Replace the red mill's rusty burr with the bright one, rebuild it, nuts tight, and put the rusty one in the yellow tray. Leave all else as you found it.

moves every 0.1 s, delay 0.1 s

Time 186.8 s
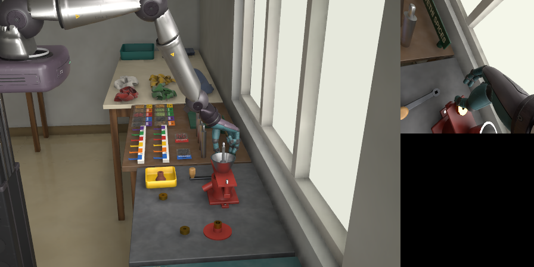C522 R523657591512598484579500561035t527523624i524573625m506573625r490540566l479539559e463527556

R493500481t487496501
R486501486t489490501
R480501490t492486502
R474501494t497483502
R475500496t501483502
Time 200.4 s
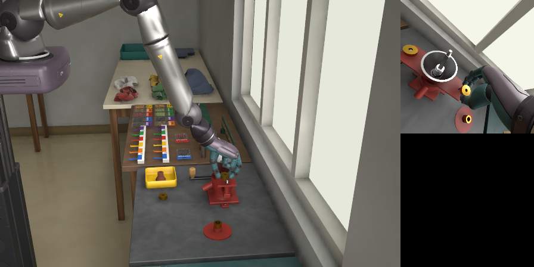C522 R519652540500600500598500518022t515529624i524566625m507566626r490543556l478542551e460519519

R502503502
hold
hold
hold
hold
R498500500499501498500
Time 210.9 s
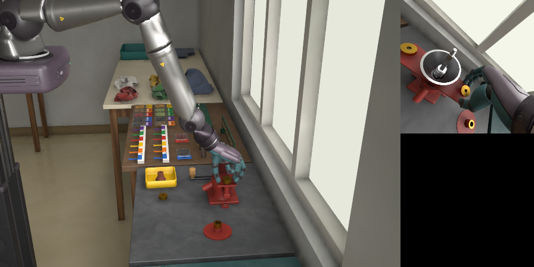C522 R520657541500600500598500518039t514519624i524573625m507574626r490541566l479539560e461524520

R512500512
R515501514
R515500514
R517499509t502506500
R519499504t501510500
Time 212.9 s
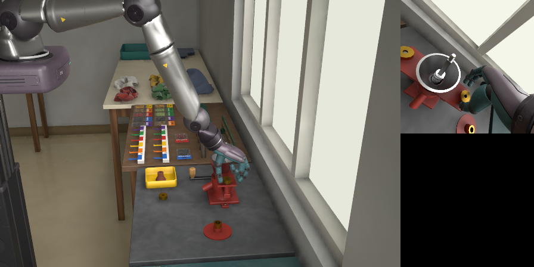C522 R524657544500600500598500519047t512511624i524573625m507574626r490541566l479539560e462526523

R518499504t504509500
R517499494t500509499
R514498487t498506499
R507498481t495505499
R500499478t493502500
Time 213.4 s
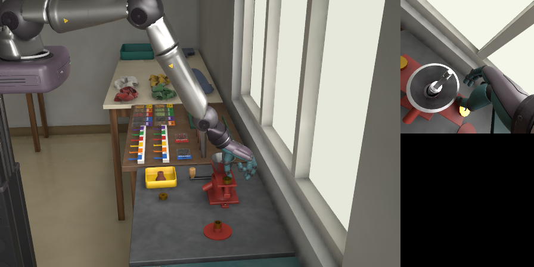C522 R530657546500600500598500518036t523522624i524573625m507574626r490541566l479539560e463528525

R491500481t492499500
R484501485t492495501
R480501494t494492501
R478501501t497490501
R476500507t500489501
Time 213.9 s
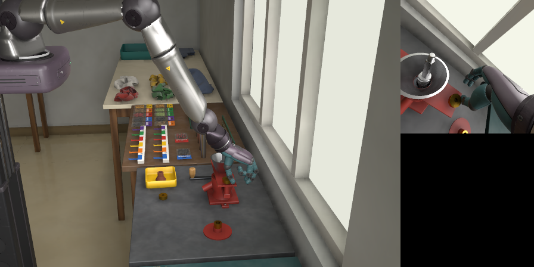C522 R528657539500600500598500518031t512528623i524573625m507574626r490541566l479539560e461528518

R473501510500499501500t503498502i500495500m500494500
R477501510500495501500t506500502
R488500506500491500500t506500501i500495500m500494500
R496499502500492500500i500495500m500494500
Ri500495500m500494500
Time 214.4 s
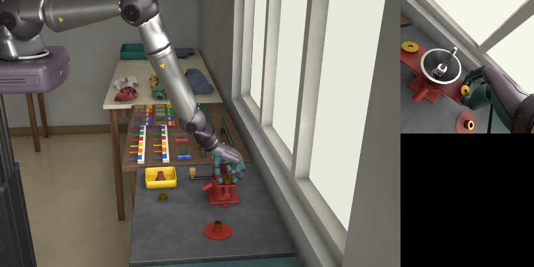C522 R520657541500600500597500523028t514525625i524569625m507568626r490541566l479539560e460525517

R499499500i500495500m500494500
Ri500494500m500500499
Rt500506499i499498499m499496498
Rt501516497i498494498m499492497r500500498l500500498
Rt502526493i498489496m499487495r500500497l501500497
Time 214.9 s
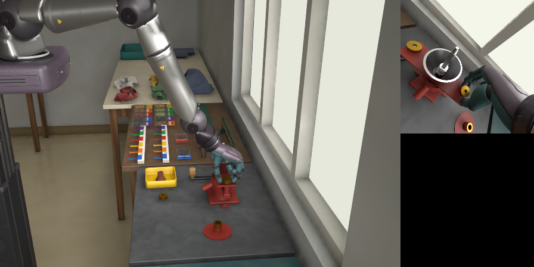C522 R521657541500600500596500527026t515523625i524564626m507565626r490541566l479539560e460526514

Rt503530489i498484495m499484493
Ri498484494m499483492r500500497l501501497
R499500500500504500500t503529489i497483494m499482492r500500497
R499500500500510500500m500482492l500500498
R499499500500516500500r500500497l500500498
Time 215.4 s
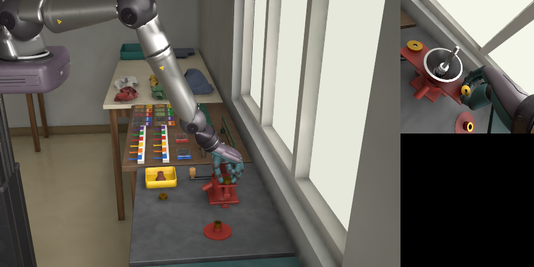C522 R520657541500600500597500526020t515528624i524563625m505563625r490540562l479540555e460526515

R499499500500520500500
R499499499500521500500r500501497l500501498
R499500499500521500500
R498500499500521500500t507530489i497485495r500501498l500501498
R498499499500521500500
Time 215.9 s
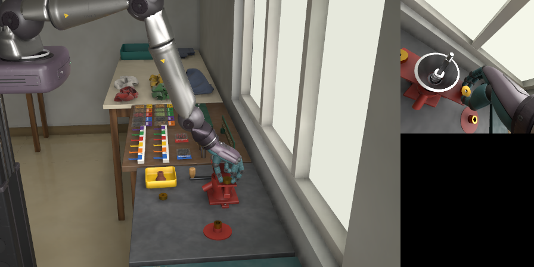C522 R521657542500600501600500501020t512527624i524562625m506564626r490541558l479541553e463523530

R498499499499519500500t509530489r499501498
R498499499499514500500
R498499499499510500500
R498500498500508500500
R498500498500508500500t511530489m499480491r500501499
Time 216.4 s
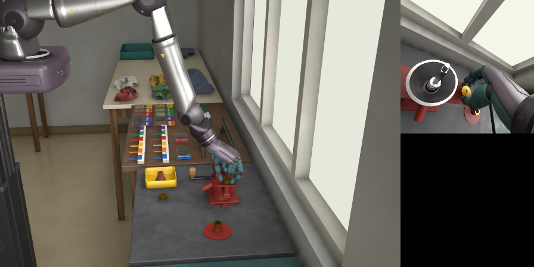C522 R521657542500600500597500477020t511527624i525562625m506564626r490542556l478541551e464522545

R498500498500508500500
R498500499500508500500
R498500499500508501500
R498500499500508501500t512531488i496485494
R498500499500507500500
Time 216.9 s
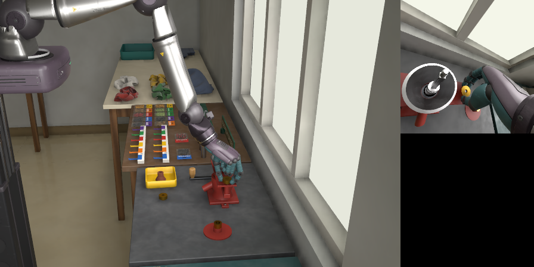C522 R521657542501600500595499467021t511527624i525562625m508564626r490543556l478541551e463523552

R498500499500507500500
R498500499500507500500
R499499499500498500500t513531488
hold
R499499499
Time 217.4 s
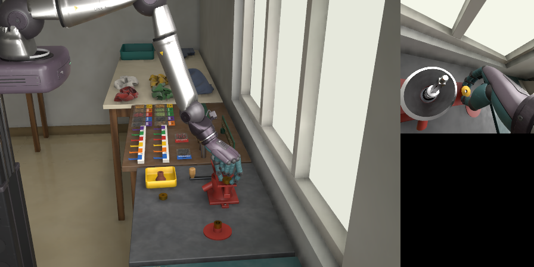C522 R521657542501600500592499461021t512527624i524563625m508564626r490543556l478541551e463524558

hold
hold
Rt509523493i498489496m498486494
R499498500t503507499i499497499m499496499
Rt500499500i500501500m500501500
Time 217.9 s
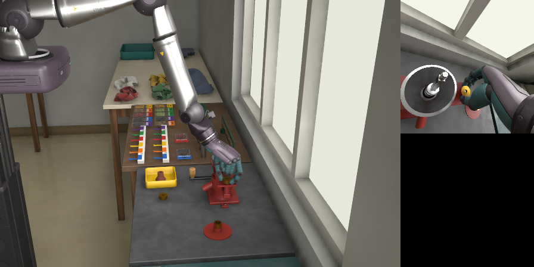C522 R521657541501600500593499464021t514527624i524563625m507563626r490543556l478541551e463523555

Rt500497500i500503500m501503500
Rt501495499i500505500m501506499r500500501
Rt502492500i500510500m500511499r500499502l500499504
Rt502495500i500508500m499508499r500498506l500499503
Rt501499500i500505500m499504500r500499504l501498506
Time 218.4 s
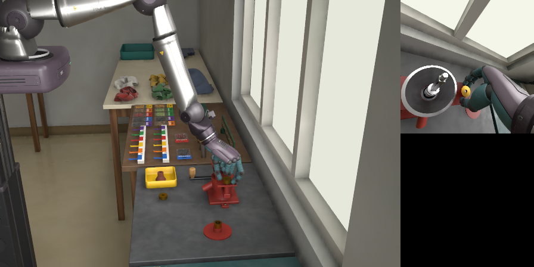C522 R521657542501600500593499464034t514521624i524569626m508570626r490542557l478541552e463523555

Ri500501500l501499504
Rm500499500r500498503l501499504
R499499498t500501500i500499500r500498503
Rr500499503l500500502
Rr500500502
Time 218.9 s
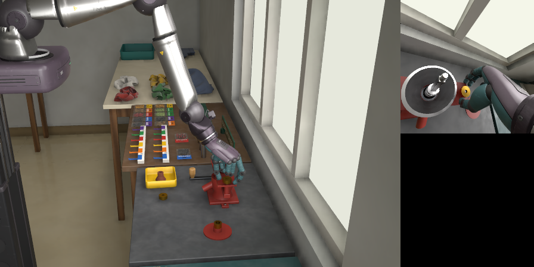C522 R521657542501600500593499464039t515520624i524574626m507574625r490539563l479539558e463523555

hold
Rr500501502
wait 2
R499492499
R499485498
R497483492500499500500
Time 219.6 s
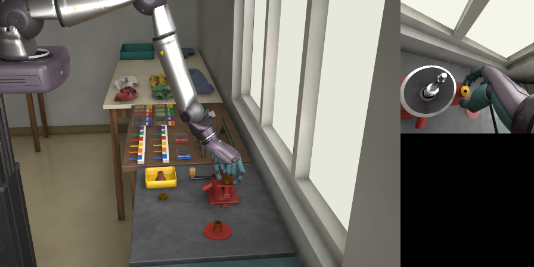C522 R521657541501600500593500464038t515520624i524573626m507574625r490540566l478539560e463522555

R494488484500496500500
R490500472500491500500
R488510463500486500500
R487518459501482500500
R487522461501479500500
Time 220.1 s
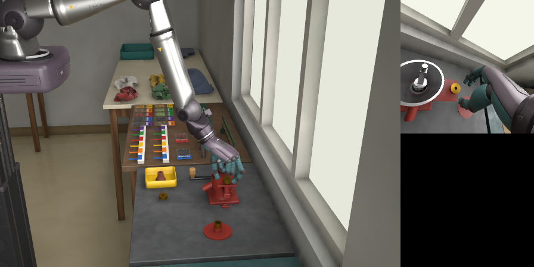C522 R518654534500600499596499471038t515520624i524573626m507574625r490540566l478539560e463519542

R488525462501478500500
R488528464501478500500
R489531466500481500500
R490533470500485500500
R492529479500490499500
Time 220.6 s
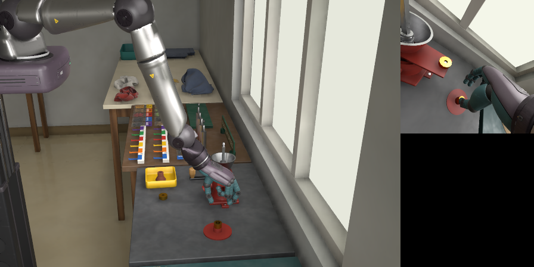C522 R514665518500600500600500501038t515520624i524573626m507574625r490540566l478539560e458530508

R495522488
R497512495
R499506499
hold
R499500501
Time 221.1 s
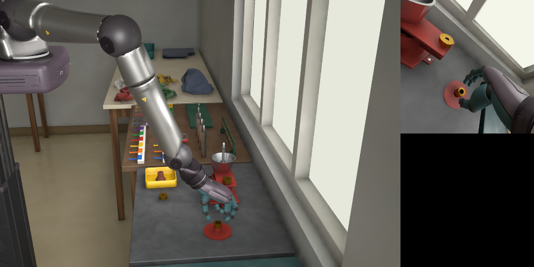C522 R512673512500600500600500510038t515520624i524573626m507574625r490540566l478539560e452540497

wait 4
R499499501
hold
hold
R499505501
R499511501
R499516501
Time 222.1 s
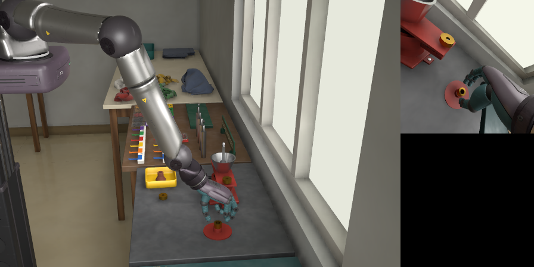C522 R512674513500600500600500510038t515520624i524573626m507574625r490540566l478539560e452541497

R500518501t500504500i500495500m500495500
R500517501
R500514500500500500500t500504500i500494500m500495500
Rt500504500i500494500m500495500
Rt500504500i500494500m500495500
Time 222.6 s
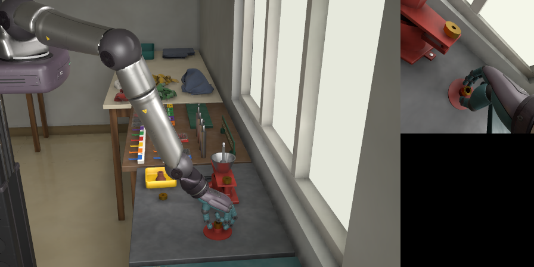C522 R513681513500600500600500510029t515524624i524567626m507569625r490540566l478539560e451548498

Rt500504500i500494500m500495500
Rt500504500i500494500m500495500
Rt500504500i500496500m500495500
Rt500501499i500498499m500499499
Rt500507498i499496498m499498498r500500499l501500499
